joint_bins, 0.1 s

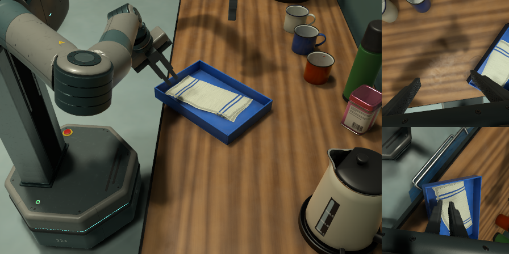R joints 93 47 -106 142 -126 67 -22, 487 -130 886, 38 27 -88, 72 51 47, 16. L joints 93 26 -82 86 92 -99 60, 665 128 996, 0 0 -100, 0 -100 0, 128. Torso joints 661. Camera 633 -1077 1624, -6 71 -70, 100 8 0

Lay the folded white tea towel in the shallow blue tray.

135 122 130 115 151 133 119 32 128 128 128 128 128 128 128 255 128
